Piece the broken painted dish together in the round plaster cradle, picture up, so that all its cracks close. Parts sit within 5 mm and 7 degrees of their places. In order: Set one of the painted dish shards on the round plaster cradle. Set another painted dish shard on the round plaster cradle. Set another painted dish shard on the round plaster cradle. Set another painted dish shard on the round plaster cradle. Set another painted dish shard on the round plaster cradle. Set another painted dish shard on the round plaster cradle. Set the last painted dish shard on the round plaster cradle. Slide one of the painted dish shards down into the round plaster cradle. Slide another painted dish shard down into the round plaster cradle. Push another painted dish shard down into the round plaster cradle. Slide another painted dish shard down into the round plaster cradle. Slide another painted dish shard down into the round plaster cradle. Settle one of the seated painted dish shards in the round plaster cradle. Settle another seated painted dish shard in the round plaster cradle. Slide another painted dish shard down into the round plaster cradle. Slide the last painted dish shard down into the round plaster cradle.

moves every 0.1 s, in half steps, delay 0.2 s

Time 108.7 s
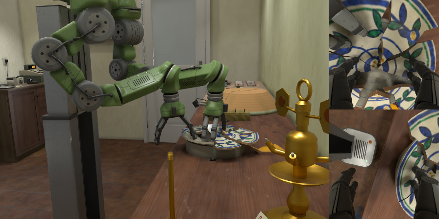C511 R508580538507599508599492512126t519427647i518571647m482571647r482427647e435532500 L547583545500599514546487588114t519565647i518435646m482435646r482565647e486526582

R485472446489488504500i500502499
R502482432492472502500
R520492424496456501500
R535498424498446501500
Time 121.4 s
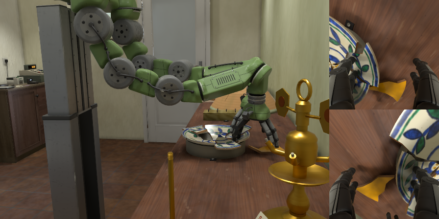C511 R580583519501599511423494563126t519427647i518573647m482573647r482427647e502531508 L585583553492600498596508525126t519573647i518427647m482428647r482573646e517521581

L488508495i500506501
L488508495m500501501
L488508495
L489508497i500505502
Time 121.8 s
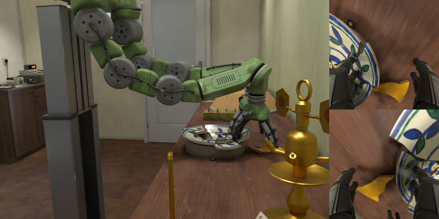C511 R580583519501599511423494563126t519427647i518573646m482573647r482427647e502531508 L583584552492600498596508525126t519573647i518427646m482429647r482573646e515523581

L489510497m500501500
L491508497
L491506497m500501500
Lm500500501
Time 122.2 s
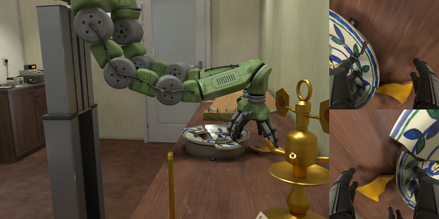C511 R580583519501599511423494563126t519427647i518573646m482573647r482427647e502531508 L581585551492600498596508525126t519573647i518427646m482428647r482573646e513524581

Li500505503
Ri500497502
Rm500495501 Lm500500499
Lm500500499
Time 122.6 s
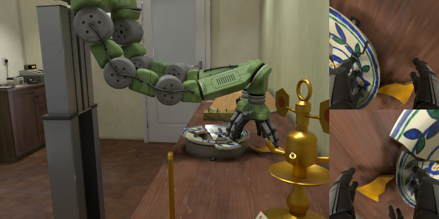C511 R580583519501599511423494563126t519427647i518573647m482573647r482427647e502531508 L580585551492600498596508525126t519573647i518427647m482427647r482573646e513524581

hold
R498502501 Li500504501
R498500501 L498502501
R497498499i500497501 L498500501
R497492499m500496502 L498494501
R497482499496498499500i500497500 L499484504501496497500
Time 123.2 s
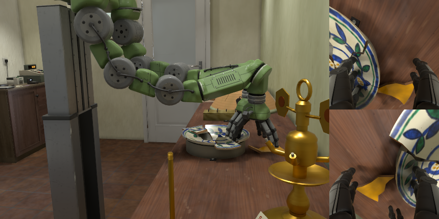C511 R580582519501599511423494563126t519427647i518573647m482572646r482427647e502531508 L580585551492600498596508525126t519573647i518428647m482427646r482573646e513524581

R494470495491494505500i500498500m500498501 L500470515500488500500i500503501
R489464491487490512500i500502499m500502500 L502460527498476501500i500499499
R478466484485496517500i500503499m500504499 L499462542498464501500i500497499
R467472475486508517500 L488470554499454503500
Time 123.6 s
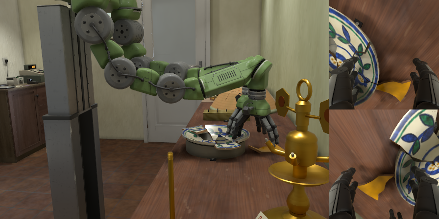C511 R579577517497600505420494560126t519427647i518570648m482570648r482427647e504527509 L581580554493600497594508534126t519573647i518431648m482427646r482573646e513522583

R456482466491526511500 L472482559501448502500i500498499e470508532
R447490458496540508500 L459494557501446502500
R439496459499550503500 L449500550500446500500i500499500
R432500465499554503500 L443504545500446500500i500499500
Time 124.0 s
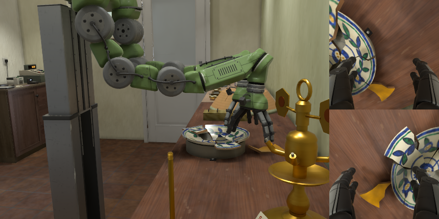C511 R570573510488599500432492573126t519427647i518572647m482573647r482427647e501523507 L576575566494600494575509566126t519573647i518428647m482427646r482573646e505523590

R430498472501554502500 L446502540501450502500
R428498479500556500500 L449502533501456502500
R428500485500556500500 L458502526501464502500
R428500491501554502500 L467502521501472502500
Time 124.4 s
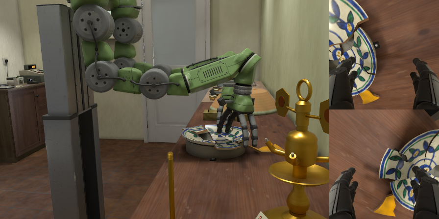C511 R556573504489599504467492594126t519427647i518572647m482573647r482427647e486526503 L565576574497600492545509589126t519573647i518427647m482427646r482573646e492526595

R429500499501554502500 L477502514501482502500
R427500508501556502500 L486500509500490500500
R428500517501556502500 L493500504500496500500
R429500522501556502500e427514506
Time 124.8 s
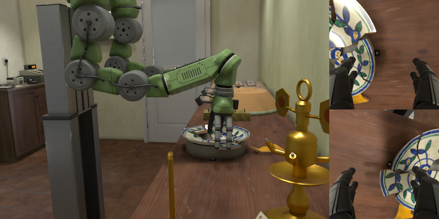C511 R540573503492599509508492599126t519427647i518572647m482573647r482427647e470526503 L560576577498600491531509595126t519573647i518427647m482427646r482573646e486526597

R432500530501554502500e431522507
R436500537501554502500
R440500544501554502500
R444500549500554500500
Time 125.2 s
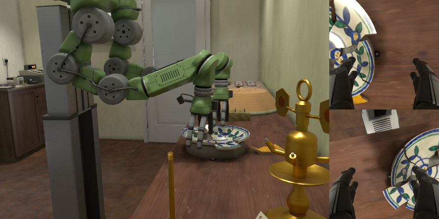C511 R526573509496599511547492588126t519427647i518572647m482573647r482427647e453528504 L559576578497600491530509595126t519573647i518427647m482427646r482573646e486527597

R448500554500556500500
R453502559503556501500
R461502563503554501500
R468504565500554500500
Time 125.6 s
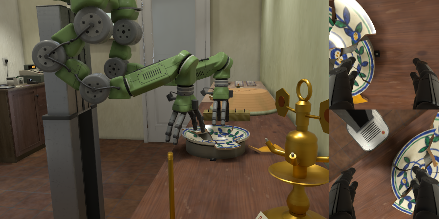C511 R515573521501599512579492561126t519427647i518572647m482573647r482427647e439527504 L559576578497600491531509595126t519573647i518427647m482427646r482573646e486527597

R476504562500550500500
R480502557503544501500
R486500548502538499500
R489502537502530499500
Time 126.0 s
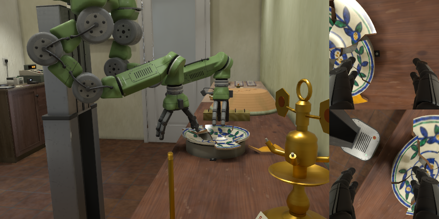C511 R510574534505599511596492528126t519427647i518572647m482573647r482427647e435526501 L559577578497600491531509595126t519573647i518427647m482427646r482573646e487527597

R489502526502520499500
R492500515502510499500
R496500508500504500500
hold
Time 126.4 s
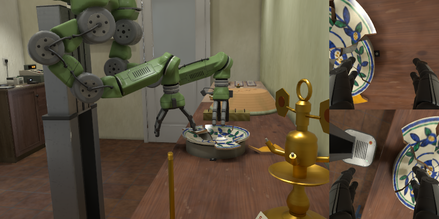C511 R508574540508599510599491512126t519427647i518572647m482573647r482427647e435526500 L559577578497600491531509595126t519573647i518427647m482427646r482573646e486527597

hold
hold
R498504501502500499500 L498506501
R498512501 L496514501
R500522500 L496522501
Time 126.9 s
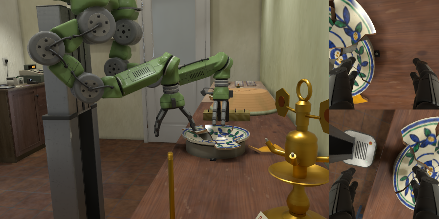C511 R508574540508599510599491511126t519427647i518572647m482573647r482427647e435527500 L559577578497600491531509595126t519573647i518427647m482427646r482573646e486527597

R500530500 L497524499
R500528500 L497522499
R500524500502500499500 L498516501
R498518501 L498510501
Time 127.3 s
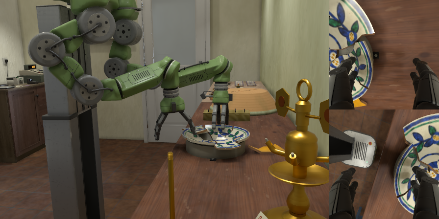C511 R508580540508599511599491511126t519427647i518572647m482573647r482427647e435529500 L559582578497600491531509595126t519573647i518427647m482427646r482573646e486530597

R498512501 L498504501
R498508501500500500500 L500504500
R497508499 L502502499502502499500m500501501
R497506497 L504500499502504499500i500502501
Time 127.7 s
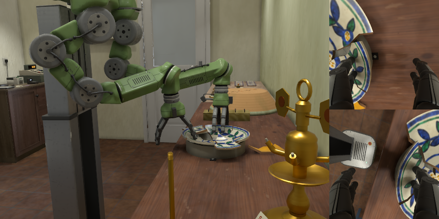C511 R509583540508599512599491511126t519427647i518573647m482573647r482427647e435530500 L559583578497600491531509595126t519573647i518426646m482426646r482573646e486530597

R496504495499496503500m500499500 L506500498502506499500
R497502490499494503500 L506502498502506499500i500503501
R496502489499494503500m500498500 L504502499502506499500m500502501
R494502489499494503500 L502500499
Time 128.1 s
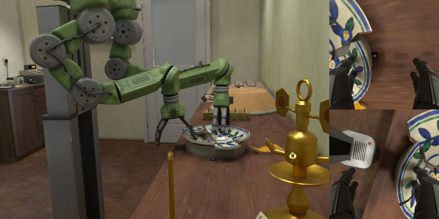C511 R508583540508599512599491513126t519427647i518574646m482575646r482427647e434530500 L560583577497600491534509594126t519573647i518425646m482426646r482573646e487530597

R494502489499494503500i500498501m500497501 L500500500502502499500i500504501m500503501
R495502491
R496502495500498500500i500497501m500496502 Li500504502
Re510562505 Li500504502m500503501
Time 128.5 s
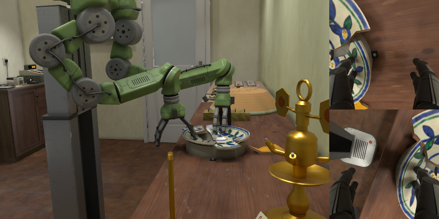C511 R508583538507599512598491517126t519427647i518575646m482575646r482427647e433530500 L561583577497600492536509593126t519573647i518426646m482426646r482573646e488530597

Re513562507
R496502499499500503500i500497502m500495502
Li500505501
hold
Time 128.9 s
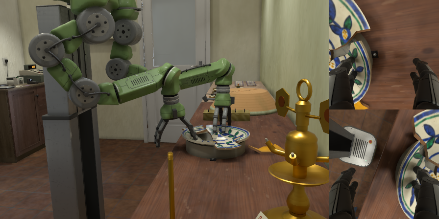C511 R508583537508599512598490518126t519427647i518574646m482574646r482427647e433530500 L561583577497600492536509593126t519573647i518426646m482427646r482573646e488530597

Ri500496501
Rm500495502 Li500504502
R496502501 L499500503
R496500499i500496501m500494502 L499498503
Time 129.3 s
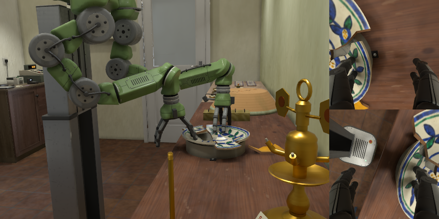C511 R508583537508599512598490518126t519427647i518574647m482574646r482427647e433530500 L561583577497600492536509593126t519573647i518427646m482427646r482573646e488530597

R496498499 L499496503
R496492499 L497488503
R495486497498498501500 L495478504m500503501
R498476486497492497500i500499501m500497501 L483466505502498499500i500502501m500500501
R500466475494486494500i500502500m500501500 L468460510502492499500i500498499m500498500
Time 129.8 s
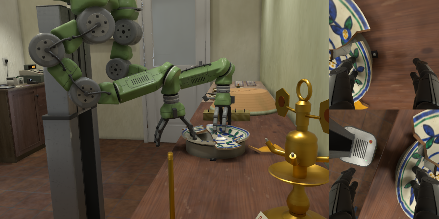C511 R508582537507599511598491518126t519427647i518571647m482571647r482427647e433529500 L561582577497600492536508593126t519573647i518429648m482428647r482573646e488529597

R505468456493474492500i500503499m500504499 L450464514502478499500i500497499m500498499
R512476444493462492500 L435474512502466499500
R520488437496454495500 L427488506502454499500
R530496434497450497500 L422498499501446502500
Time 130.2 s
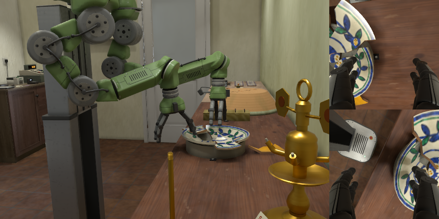C511 R509576530510599509593487533126t519427647i518572647m482571647r482427647e430529501 L553574580499600493525507597126t519573647i518428647m482427647r482573646e477526599

R538500435497448499500 L426504492499446503500
R544500440498446501500 L433504488499450503500
R550500446500446500500 L443504486501460502500
R556500451499446498500 L454504487500468500500
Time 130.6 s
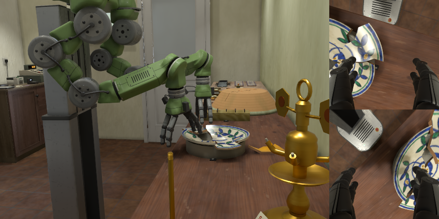C511 R516575516508599512574486565126t519427647i518573647m482573647r482427647e438531505 L537574579502600493488507599126t519573647i518428647m482427647r482573646e462527602

R560500456499446498500 L468504491498478501500
R562498464499446498500 L482502495499486503500
R566498471499446498500 L491500497
R568500476499448498500
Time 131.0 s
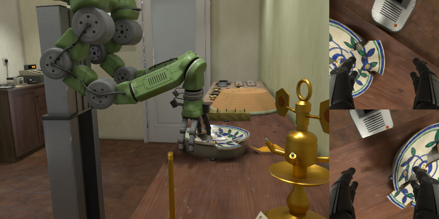C511 R528575506503599515542485590126t519427647i518573647m482573647r482427647e455532504 L529574577503600494467507594126t519573647i518428647m482427647r482573646e455527604

R570502484499448498500 L498500501500500500500
R571502492499448496500
R565500500499450496500
R558500505499456498500
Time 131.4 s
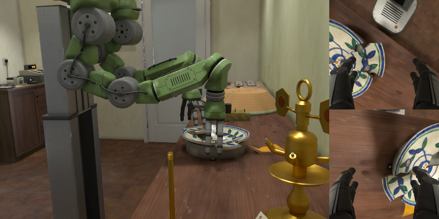C511 R544576501497599515504485599126t519427647i518573647m482573647r482427647e473531501 L528574576503600494465507593126t519573647i518428647m482427647r482573646e455527604

R548502506499464498500
R537502505499472498500
R524500503499482498500
R513498502499490498500
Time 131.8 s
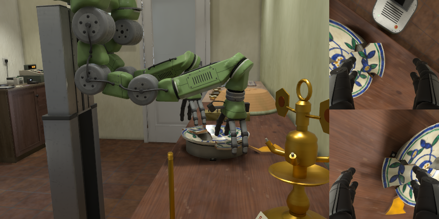C511 R556576502493599514473485595126t519427647i518573647m482573647r482427647e486529501 L528574577503600494465507593126t519573647i518428647m482427647r482573646e455527604

R505498503
R501500502499498498500
hold
hold
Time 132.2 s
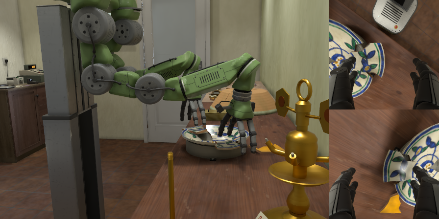C511 R559576502492599513466485593126t519427647i518573647m482573647r482427647e488529501 L528574577502600494465507593126t519573647i518428647m482427647r482573646e455527604

R498504501 L500504500
R497508499 L498510501500502500500
R499514498 L499516503
R500516500500502500500 L499520503
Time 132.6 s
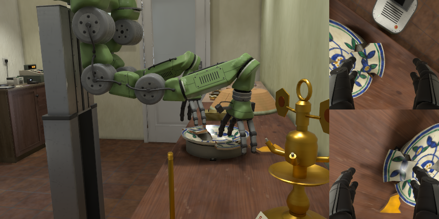C511 R559577502493599513466486593126t519427647i518573647m482573647r482427647e488529501 L528575577502600494465507594126t519573647i518428647m482427647r482573646e455528604

R500516500 L498518501
R498512501 L498514501
R498506501 L498508501499502498500
R498506501 L498506501
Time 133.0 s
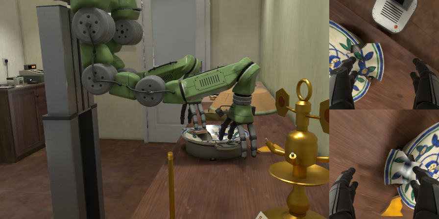C511 R559581502493599513467486593126t519427647i518573647m482573647r482427647e488531501 L528579577502600494466507594126t519573647i518428647m482427647r482573646e454530604

R498512501 L498512501500500500500
R497518499 L497518499500498500500
R499512496 L494512500500492500500
R500506494498502501500 L487506504503486501500
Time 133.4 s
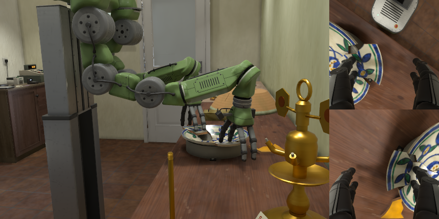C511 R559583502493599513467486593126t519427647i518574646m482574647r482427647e488532501 L529581577503600493466507594126t519573647i518426646m482427646r482573646e454531604

R500502492i500495502m500497501 L485502505503482501500
R501498489i500494503m500496501 L486502502503482501500i500506502m500502501
R501496489i500493503m500494502 L489500504i500507502m500503501
R499498490i500492503m500494502 L494498506502496499500i500506502m500503501
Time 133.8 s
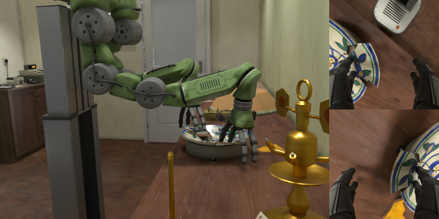C511 R560583501493599513467485593126t519427647i518578645m482577645r482427647e488532500 L527582577504600493457508590126t519573647i518423645m482425646r482573646e452530605

Ri500492503m500494502 Li500506502
Ri500492503m500493503 L497500503i500506502m500503501
Ri500491503 Li500507503m500504502
hold
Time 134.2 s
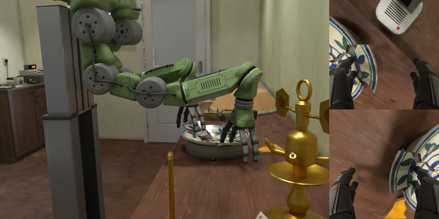C511 R560583500493599513468485593126t519427647i518576646m482575646r482427647e489532500 L526582578504600493454508588126t519573647i518425646m482426646r482573646e451530605

R499502496i500491503m500493502 Li500507503
R498502494i500491503m500493502
R500502494 Li500508503
R500500494 Lm500504502
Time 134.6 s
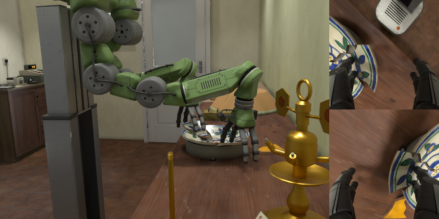C511 R560582499493599514468485593126t519427647i518574646m482573646r482427647e489531500 L526581578504600493453508588126t519573647i518426646m482426647r482573646e450530605

R498500492
R498502494i500491503m500493503
Ri500492503 Li500508502m500504501
Lm500504501
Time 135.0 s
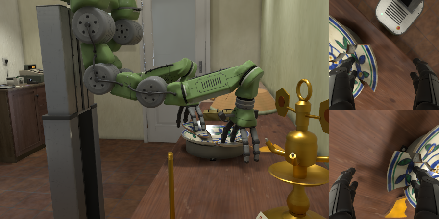C511 R561582498493599514467485593126t519427647i518573647m482573646r482427647e489531499 L526581578504600493454508588126t519573647i518426646m482427647r482573646e450530605

hold
Rm500495502
Ri500494502 Li500507503m500504501
hold
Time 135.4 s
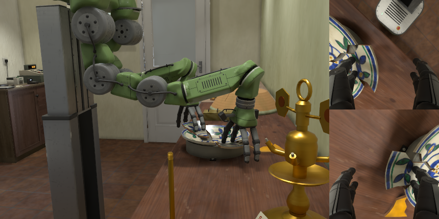C511 R561582498493599514467484593126t519427647i518572647m482572647r482427647e490531499 L526581578504600493453508588126t519573647i518427646m482427647r482573646e450530605

R496508501
R494510502 Li500508503
R495510504i500495502m500495501 Lm500503501
hold
hold
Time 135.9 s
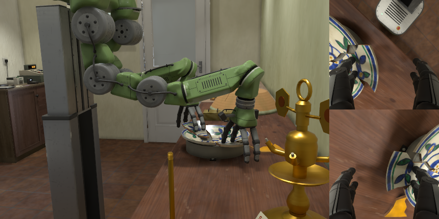C511 R561582499493599514467484593126t519427647i518572647m482573647r482427647e489531499 L526581578504600493453508588126t519573647i518427647m482428647r482573646e450530605

hold
hold
hold
R496506499497502499500m500494503
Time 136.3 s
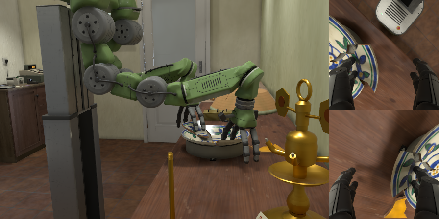C511 R561582499493599514467485593126t519427647i518574646m482574646r482427647e489531499 L526581578504600493454508588126t519573647i518427647m482427647r482573646e451530605

R496506501i500492503 L498504501503502501500
R495508504496504499500 L502506499
R495508504 L503506497503502501500
R495508506m500493503 L503508497503504501500m500502501
R495508506497502499500 L503508495i500507502
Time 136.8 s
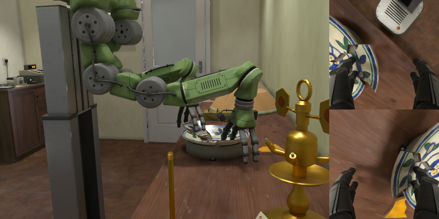C511 R560583500493599514469485594126t519427647i518574646m482574646r482427647e489532500 L526582577504600493454508589126t519573647i518427647m482428647r482573646e451530605

R494510506i500492502m500492502 L503510495
R494510506i500492502m500492502 L503510495m500501500
R494510508 L504510492
R494510508 L504510492
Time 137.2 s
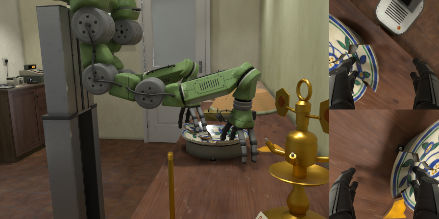C511 R560584502494599514470484594126t519427647i518572647m482573647r482427647e488532500 L528583576504600492456509589126t519573647i518428647m482428647r482573646e453530605

R494510508 L504510492i500506502
R494510508i500494502 L504510492
R495512510m500494502 L502510493m500500501
R493512511i500495502 L502510493
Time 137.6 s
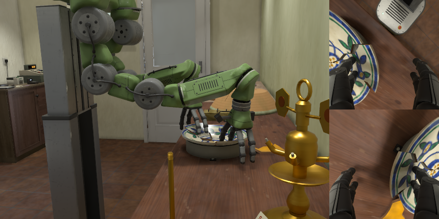C511 R559585504494599514470484594126t519427647i518572647m482572647r482427647e487533501 L529584574504600493456508589126t519573647i518428647m482428647r482573646e455531604

R492510509 L504510492i500506502
R494510508m500494502 L504508492
R496510508i500495502 L502508493
R495508506 L503508495m500502500
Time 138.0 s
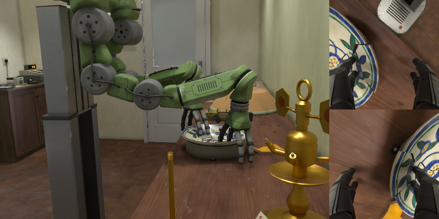C511 R558586506494599514470485594126t519427647i518572647m482573647r482427647e486534502 L530585572504600493456508589126t519573647i518427646m482427647r482573646e456532603

Ri500495502
R496506501
Ri500496502m500494503 Lm500501500
Li500505502
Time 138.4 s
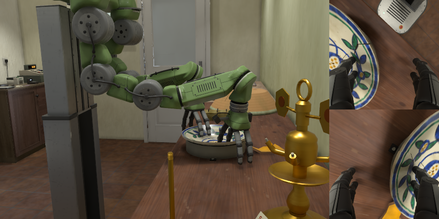C511 R558586507494599514470485594126t519427647i518572647m482573646r482427647e486534503 L531585571504600493456508589126t519573647i518428647m482427647r482573646e457532603

hold
Ri500496501m500494502 L497504499
R496506499 L497506499
L499506498
R494506500496500501500
Li500504502
Ri500497501
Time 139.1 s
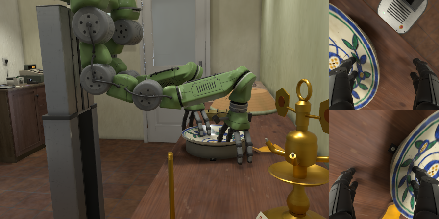C511 R558586508494599514470485594126t519427647i518572647m482573647r482427647e486534503 L531585571504600492456509589126t519573647i518428647m482427646r482573646e457532603

Lm500500501
Ri500498501
Li500504502
Rm500495501
Ri500498500 Lm500501500
R496504499 L497504499i500504501
R496502499m500496502 L497502499
R497496499i500499501 L496498499i500503501m500501500
R497488499 L496490501
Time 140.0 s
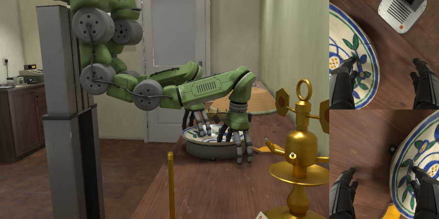C511 R558586508494599514470485594126t519427647i518572647m482572646r482427647e485534503 L531585571504600492456509589126t519573647i518428647m482427647r482573646e458532603

R496476499i500500501 L498480501
R497466499i500501500 L497470499i500501500m500499500
R497460497499500496500m500502499 L500462500499500498500i500498499
R494460494497502490500i500501499m500504498 L504458501496500495500i500497499
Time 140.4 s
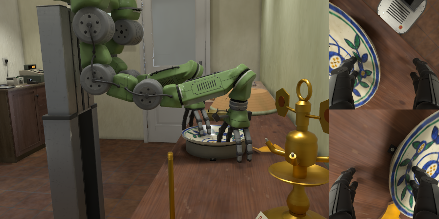C511 R558583507493599513470486594126t519427647i518572647m482569648r482427647e485532503 L531582571504600494456507589126t519573647i518430648m482428647r482573646e458530603

R491462486494502481500t500499499i500502499m500505498r500499500 L515456500492500488500
R488462476490502469500m500503499 L527454500488500476500
R487464471489502459500 L540452500483500467500t500501500i500498500m500499500r500501500
R485464465487502452500 L548450500477498461500
